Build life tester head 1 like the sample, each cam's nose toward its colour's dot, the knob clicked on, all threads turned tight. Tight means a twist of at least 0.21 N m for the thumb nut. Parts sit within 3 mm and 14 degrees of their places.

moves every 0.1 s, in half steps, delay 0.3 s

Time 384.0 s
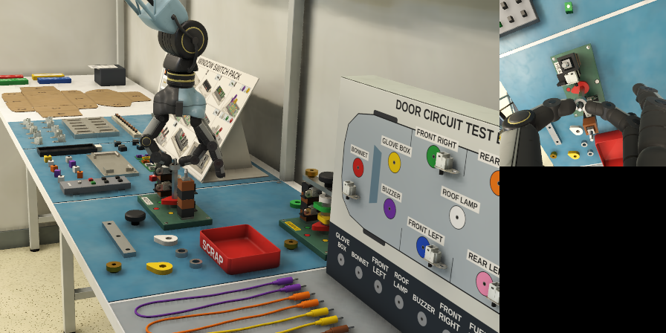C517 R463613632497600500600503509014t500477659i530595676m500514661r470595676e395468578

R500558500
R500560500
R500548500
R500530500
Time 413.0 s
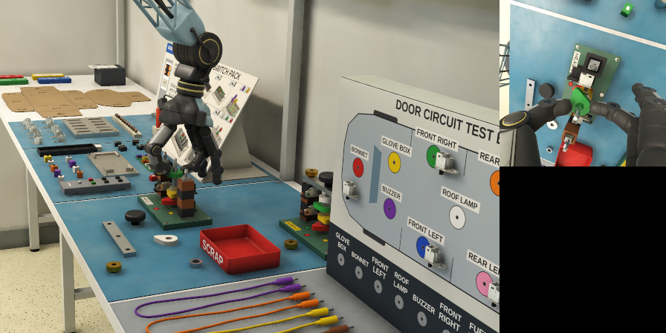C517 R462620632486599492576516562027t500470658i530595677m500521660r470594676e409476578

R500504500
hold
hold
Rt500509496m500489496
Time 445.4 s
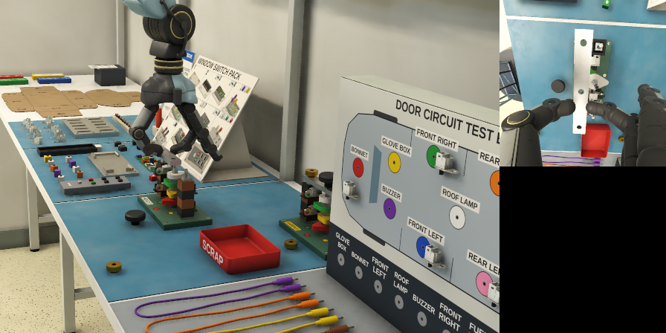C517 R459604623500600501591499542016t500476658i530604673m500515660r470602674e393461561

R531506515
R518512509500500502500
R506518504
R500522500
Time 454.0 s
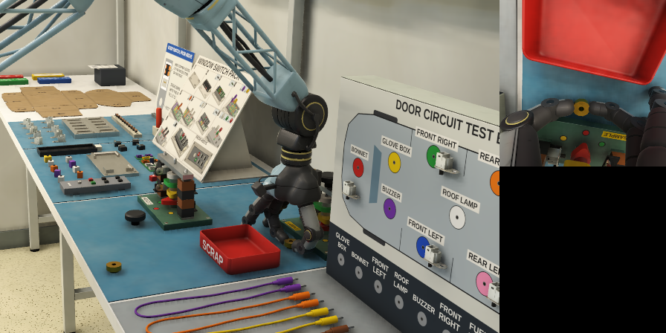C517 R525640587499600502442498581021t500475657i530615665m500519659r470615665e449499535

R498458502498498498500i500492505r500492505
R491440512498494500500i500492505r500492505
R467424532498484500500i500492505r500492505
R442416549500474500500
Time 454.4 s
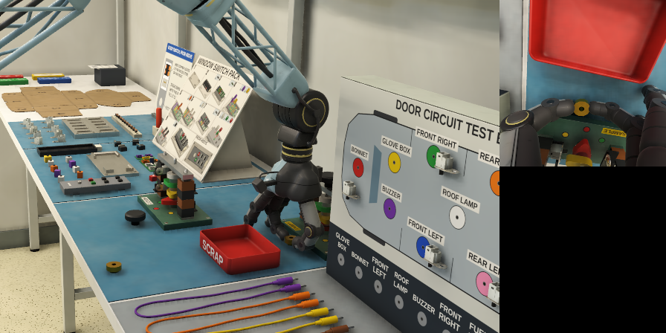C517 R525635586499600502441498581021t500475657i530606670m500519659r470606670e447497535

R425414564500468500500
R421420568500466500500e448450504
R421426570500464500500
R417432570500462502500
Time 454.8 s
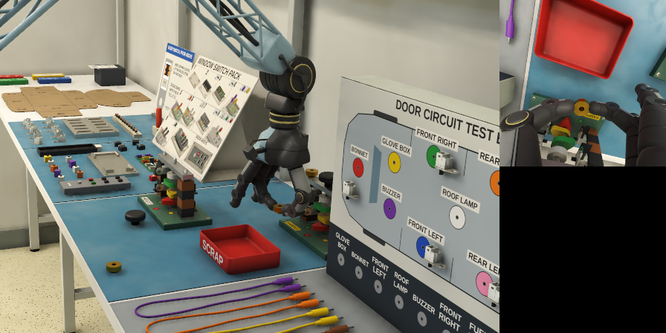C517 R514619595500600501429499570021t500475657i530599675m500519659r470599675e437486536

R412446578500460502500
R408466582500458502500
R404488583500456502500
R404500585502454500500
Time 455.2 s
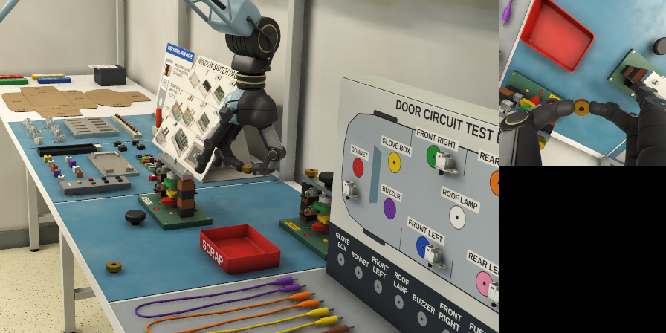C517 R497605610500600501413499549021t500475657i530598675m500519659r470599675e427477538

R402508585502456502500
R402508585500456502500
R406508583500458502500
R410508578502460500500
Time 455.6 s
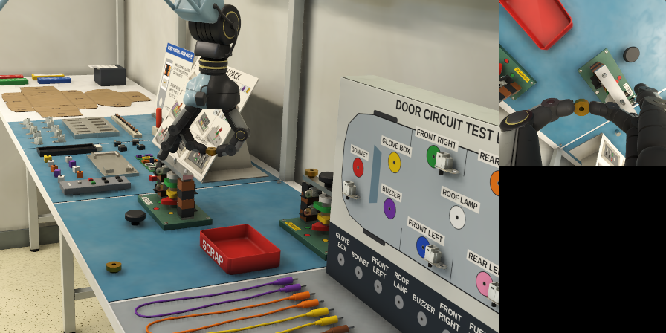C517 R476604628499600501402499518021t500475657i530598675m500519659r470599675e423474544

R429504561502468500500
R450502542502476502500
R469502525500486502500
R481502517500492500500
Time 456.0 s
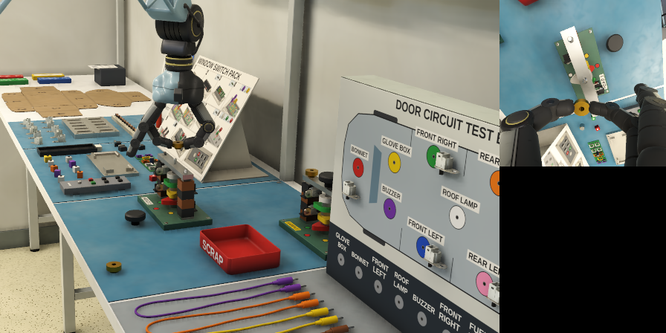C517 R458605644499600501401500490021t500475657i530598675m500519659r470599675e422475552

R490500508500496500500
R498500502
R502500498502500502500
hold
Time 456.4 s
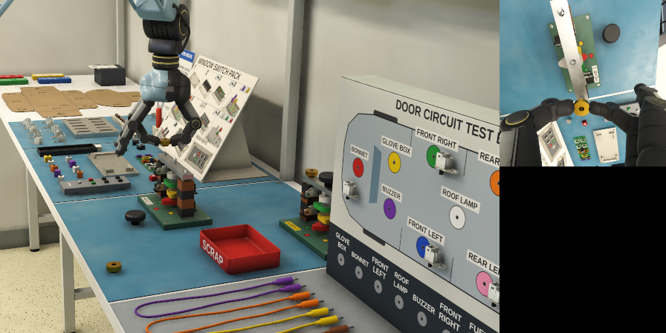C517 R453606648499600501402499482021t500475657i530598675m500519659r470599675e422475554

hold
hold
hold
R502510500498500500500
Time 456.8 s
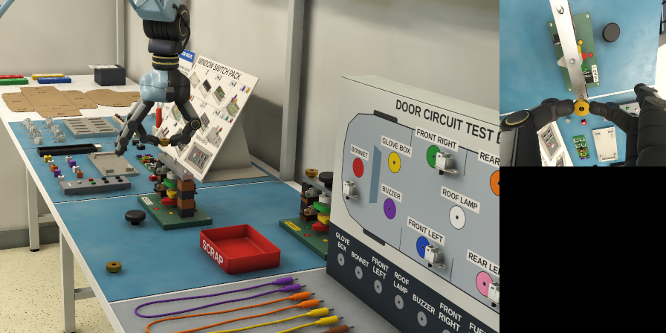C517 R453606648498600502402499482021t500475657i530598675m500519659r470599675e422476554

R502520498496500500500
R502524498496500500500
R500518498498502500500
R498510500500512500500
R500502500500526500500t500512495m500479489
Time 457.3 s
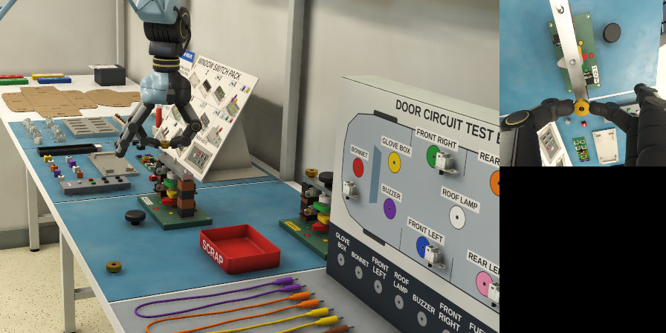C517 R454609647498600500402498482021t500475657i530598675m500519659r470599675e424477555

R500500500500548500500t500512495m500478488
R500502502500568500500t500513494m500477487r500500499
R500500502500584498500
R502500502500594498500
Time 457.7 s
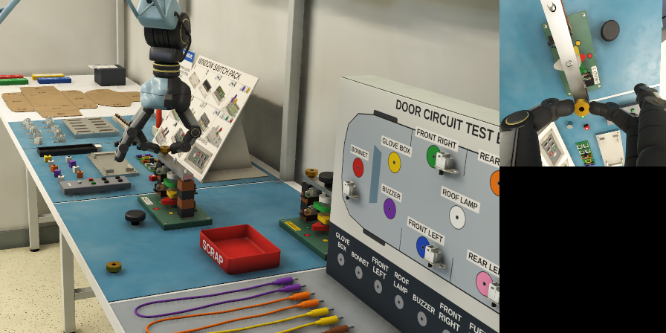C517 R454610647498600500400498495021t500475657i530598675m500519659r470599675e422476557

R502502502500598500500r500497501
R502500500500598500500
R502500500500598500500
R502502500498596500500
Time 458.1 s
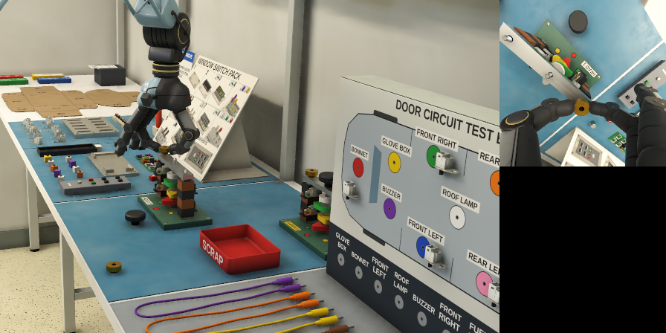C517 R454610648499600501416498554021t500475657i530598675m500519659r470598675e415473562

R502500500500596500500
R502500500500596500500
R502500500500596500500
R504502500498596500500
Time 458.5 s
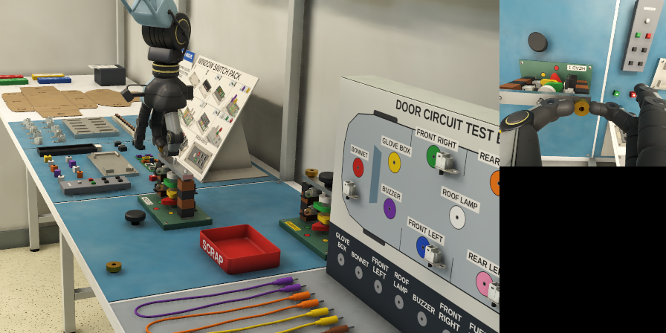C517 R454610648499600502471498596021t500475657i530598675m500519659r470595676e408471567

R504500500500596498500
R502500500500598498500
R502500498500598500500
R502502498500596500500
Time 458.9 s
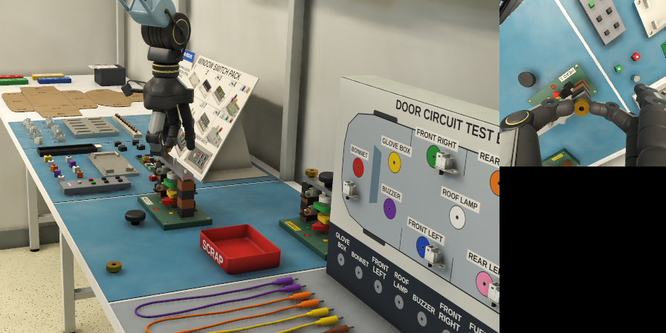C517 R454610648500600502540498592021t500475657i530598675m500519659r470595676e402469573

R502500498500596500500e481498521
R502500498500596500500
R502502498500596500500
R502500498500596500500
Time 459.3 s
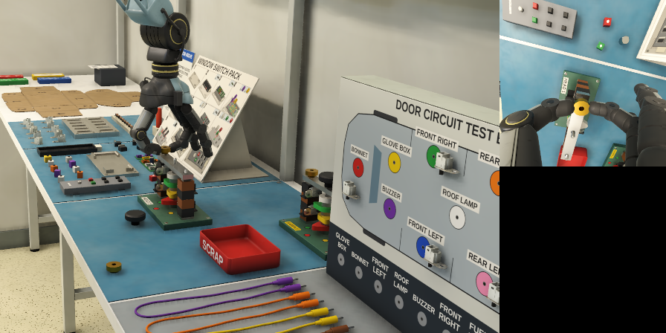C517 R455610648502600501590498544021t500475657i530598675m500519659r470595676e396468577

R502500498498588500500
R502500498498574500500
R500502498500548498500
hold
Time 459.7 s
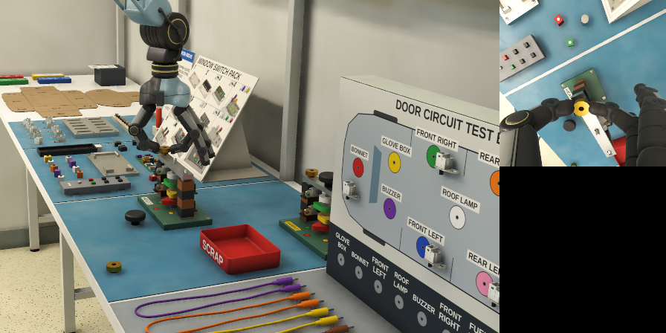C517 R455610648502600500597498475021t500474657i530598675m500519659r470595676e392469582

R502500500500504500500
hold
hold
R500500498500496500500t500513494m500480489
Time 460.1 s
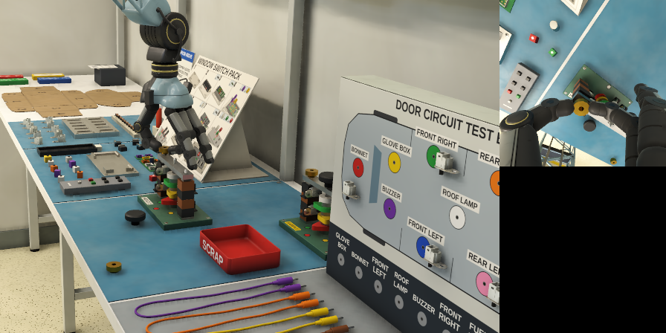C517 R455611647502600499586498449021t500474657i530598675m500519659r470595676e390469584

R500498500500492498500t500506498m500490496
R500494500498480496500t500499500m500499500
R500492500496464494500m500500499
R500490500496436492500m500500499
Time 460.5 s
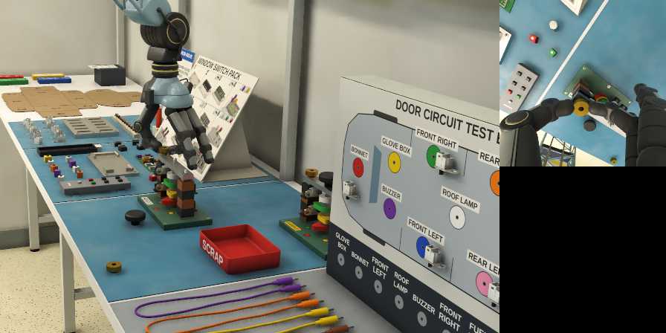C517 R455610648502600499586498449021t500474657i530598675m500519659r470595676e390469584

R498490500498412492500t500500499m500500499
R498492498500404494500t500499499m500501499
R500496500500408498500t500498500i500505497m500504500r500505497
R500498500502412498500t500499500i500514491m500505500r500516491
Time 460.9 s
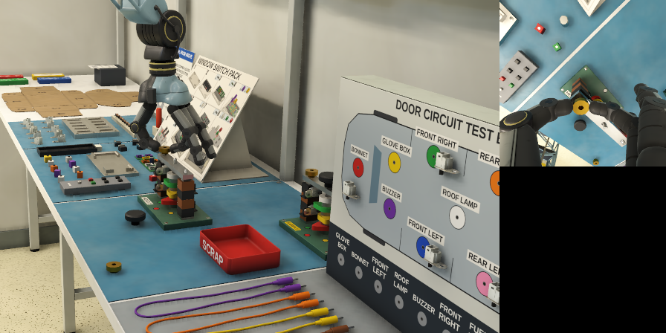C517 R455609648507600498598492482024t500472658i530598675m500520659r470595676e389467581

R500498500502414500500i500515490m500504501r500517491
R498498500500414500500t500501501i500516489r500521487
R500500500500416502500i500514490r500516489
R500500500500416502500i500511492m500501500r500511491
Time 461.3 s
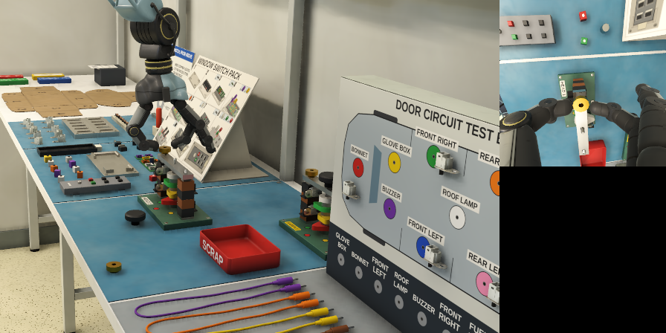C517 R455608648509599504588490546029t500471657i530606671m500524659r470604671e393465574

R500500498500416502500i500507494r500506495
R500500500500414500500m500501500r500502498
R500500500502412500500r500504496
R500500500502410502500i500504496r500503497
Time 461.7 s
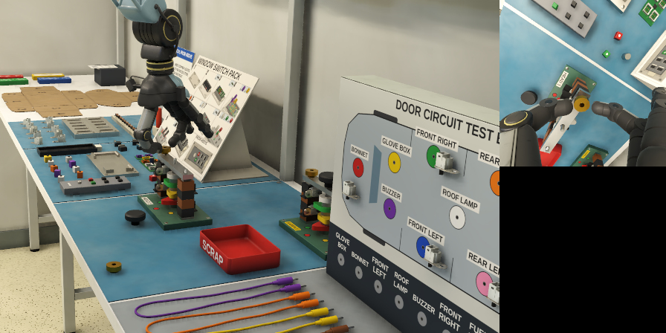C517 R455608648505600509545490589030t500472658i530623659m500525660r470622659e400466568

R500500498500410502500r500503497e551520470
R500500500500408502500r500504496
R500500500500406502500
R500500500500404500500
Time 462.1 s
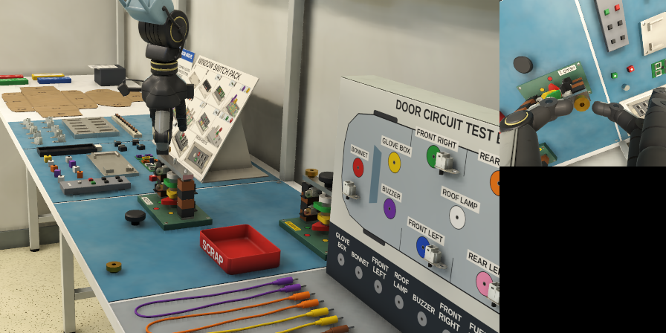C517 R454608648499599510482490598030t500472658i530621660m500525660r470622660e409469562

R500502500500404500500
R500500500500402500500
R500500500500398502500
R500500500500396502500
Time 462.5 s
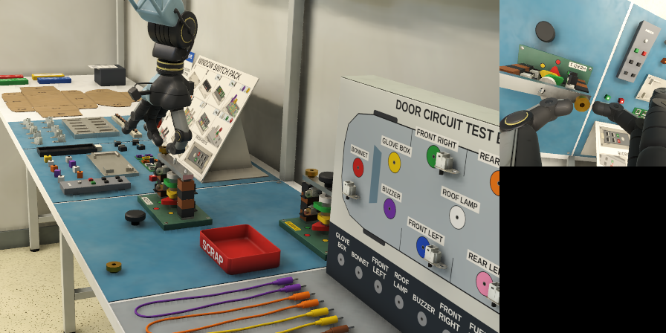C517 R454608648493600507424490564030t500472658i530622660m500526660r470622660e419474557

R500502498500396500500
R500500500500396500500
R500500500500404500500
R500500500500420500500
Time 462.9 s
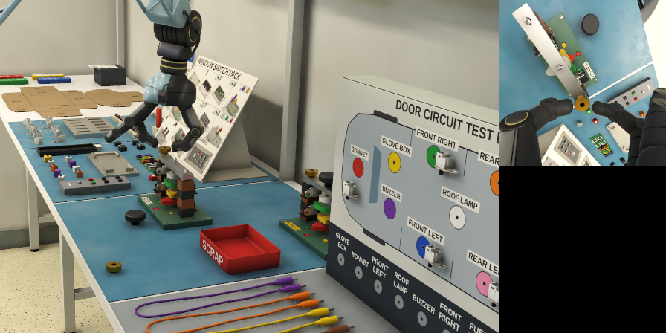C517 R454608648490599501401490505030t500472658i530622660m500526660r470622660e426479555

R500500498500446500500
R498500500500474500500
hold
hold
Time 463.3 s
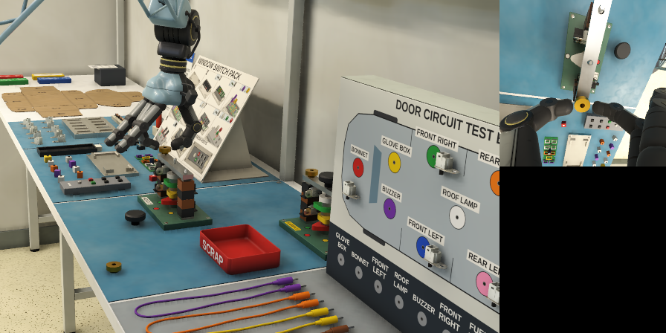C517 R454608647492600494423490436030t500472658i530622660m500526660r470622660e434485552

hold
Rt500504499i500503497m500497500r500503497
R500500500500502500500t500505499m500495500
hold
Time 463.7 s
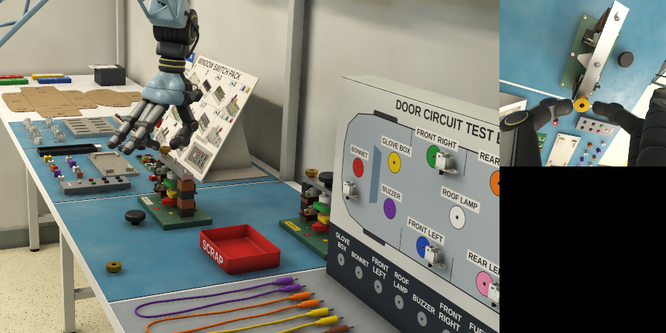C517 R454608647493600494428490432030t500472658i530622660m500526660r470622660e434485553

R500500500500502500500t500504500m500495500
R500500500500504500500t500498500m500495500
Rm500495500
R500500500500504500500t500499500m500499500
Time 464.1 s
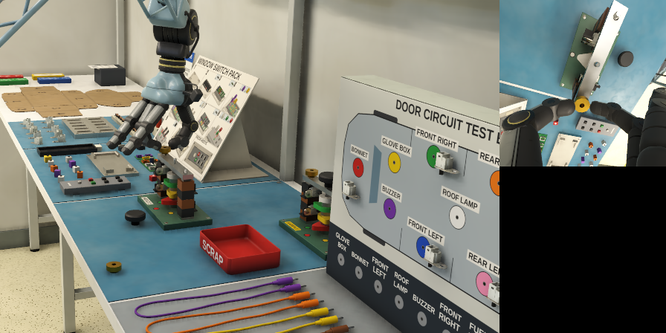C517 R454608647493600494427490433021t500476658i530621660m500521660r470621660e434485553

R500500500500506500500t500503499i500502498m500496498r500502498
R500500500500512500500i500501499r500501499
R500500500500522500500t500504499i500499500m500495498r500500499
R500500500500546500500r500500499
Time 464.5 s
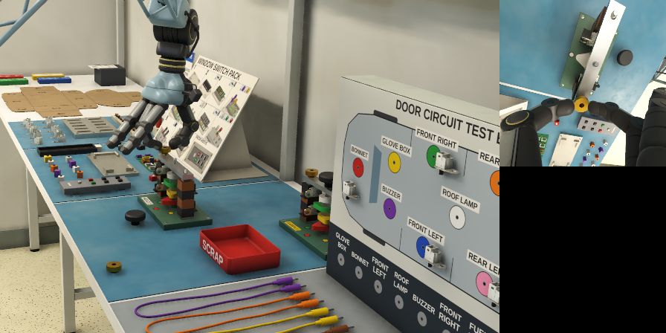C517 R454608647492600494425490435020t500475658i530621660m500519660r470621661e433484553

R500500500500570500500t500504499i500501499m500494498r500501499
R500500500500588500500i500502498m500493497r500502498
R500502500500600500500t500505498i500503498m500492496r500502498
R500502500500604500500i500502498m500491496
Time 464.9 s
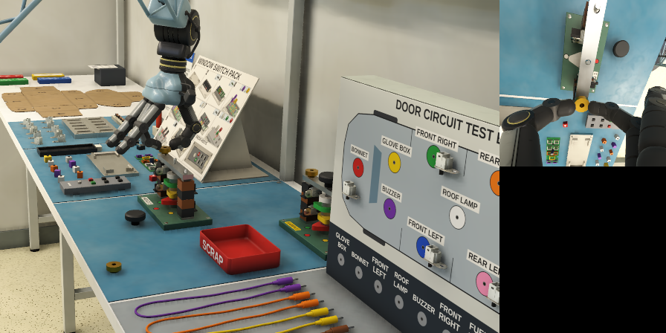C517 R454608647491600496408490462019t500476658i530616665m500519660r470616665e430482554

R500502502500604500500t500506498i500502498m500490496r500502498
R502502502500602500500
R502502502500600500500t500507497i500502499m500489495r500503498
R502502502500598500500
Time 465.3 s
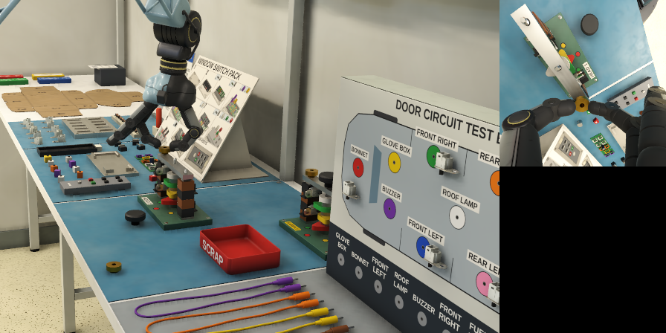C517 R454608648491599504406490533019t500477658i530614666m500519660r470612667e422476556

R502502502498594500500i500502498m500487494r500503498
R502502502498592500500
R502502500500590498500t500508496i500498502m500485493r500499501
R502502500500588498500t500509496i500494504
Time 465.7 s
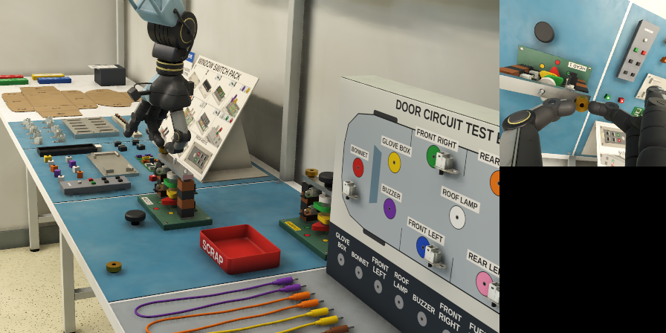C517 R454608648495599509451490587019t500477658i530614666m500519660r470614666e412470560

R502502500500588500500i500493505m500484492r500498501
R504502500500586500500t500510495i500495503m500484491r500498501
R504502500498584500500i500496502m500483491r500498501
R504502500498584500500t500511494i500497502m500482490r500495503
